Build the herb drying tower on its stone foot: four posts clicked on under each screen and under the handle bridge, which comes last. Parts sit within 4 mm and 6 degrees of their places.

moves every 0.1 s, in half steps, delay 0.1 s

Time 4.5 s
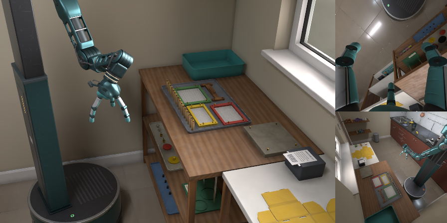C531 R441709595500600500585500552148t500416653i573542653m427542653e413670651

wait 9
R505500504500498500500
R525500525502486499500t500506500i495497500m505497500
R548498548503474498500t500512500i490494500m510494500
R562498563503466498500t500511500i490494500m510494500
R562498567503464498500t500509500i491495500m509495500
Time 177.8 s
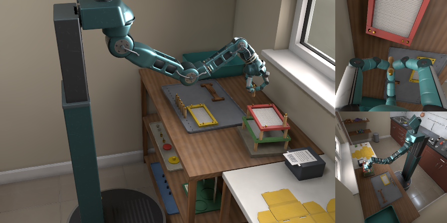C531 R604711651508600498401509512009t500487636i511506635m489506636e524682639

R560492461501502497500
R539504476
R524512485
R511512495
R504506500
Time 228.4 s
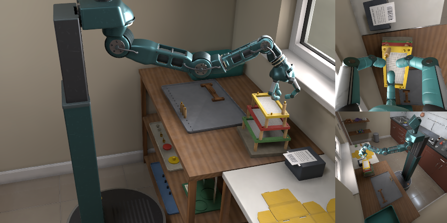C531 R616692601510599496408511538027t500478637i519511636m481511636e534663614

R421534567500492504500
R420544568500492504500
R420544568500490504500
R418544569501490506500
R418544569501490506500
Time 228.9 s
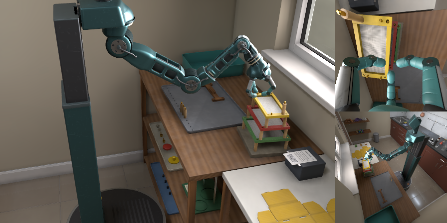C531 R596700618509600497405509531028t500478637i519511636m481511636e524686623

R420546568502488503500
R420544568502488503500
R420544568500488504500
R420544568500488504500
R419544566500488504500
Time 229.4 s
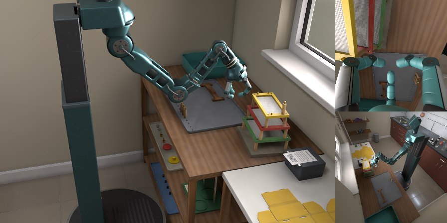C531 R575711637507600498402507521028t500477637i519511636m481511636e509702632

R419542566500488504500
R420542568500488504500
R421542567500488504500
R421542567500488504500
R421542567500490504500
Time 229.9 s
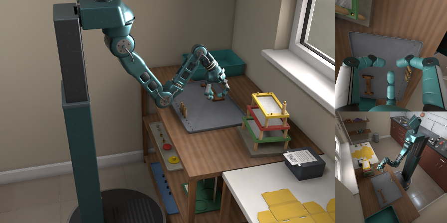C531 R554722655504600499401504510028t500478637i519511636m481511636e492713638

R421544567502490503500
R420544565502490503500
R420542565500492504500
R420542565499492503500
R431542559501494502500
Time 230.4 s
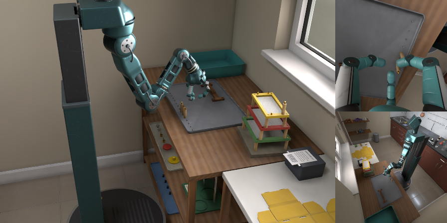C531 R533733673501600499400501501028t500477637i519511636m481511636e476719640

R441542550501496502500
R460538534501496502500
R475534520
R489520509
R497508502
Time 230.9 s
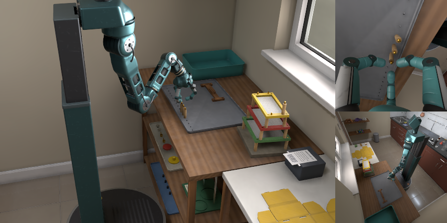C531 R519744684500600499400500497028t500477637i519511636m481511636e467721639

hold
hold
R500520500t500504500i498499500m502499500
R500538500t500506500i496498500m504498500
R500542500t500506500m504498500
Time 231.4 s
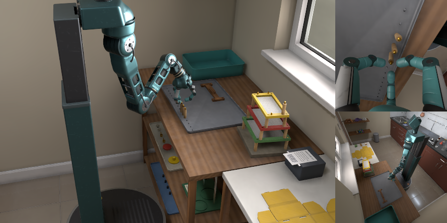C531 R519746684500600500400500497027t500478637i519511636m481511636e466721638

R500532500t500505500i496498500m504497500
R500518500t500504500i496498500m504497500
R500506500t500504500i496498500m504497500
Rt500504500i496498500m504497500
R500498500t500502500i496498500m505497500
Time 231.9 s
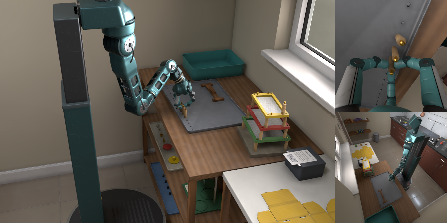C531 R519753684500600500400500497013t500486637i513508636m487507637e464722636

R500488500t500506495i491495493m509495493
R502472499t500514488i482490483m518490482
R511448495t500519483i476486474m524486473
R523430491i477486476m523487475
R539426483500502500500
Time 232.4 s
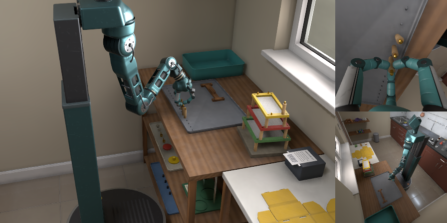C531 R519747684500600500400500497008t500488636i511507636m489506636e466721638

R557430474498504501500
R574440468498504501500
R582448466500506500500
R587454463500506500500
R588454460500506500500
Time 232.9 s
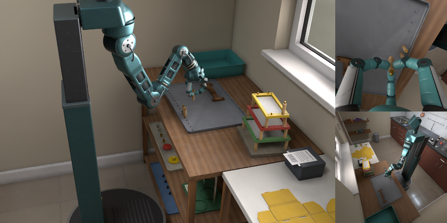C531 R535730677500600500400500500008t500488636i511507636m489506636e480716644

R588456460500508500500
R587456463499508498500
R587456463499508498500
R587456463500508500500
R589456462500508500500
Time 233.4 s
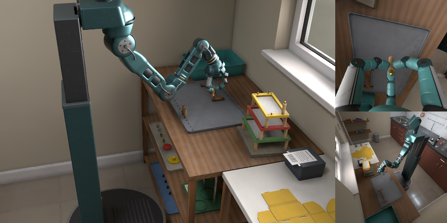C531 R558719667499600499400499507008t500488636i511507636m489506636e499706645

R589456462501508497500
R588456460501510497500
R588456460499510498500
R587456463499508498500
R587456463501506497500
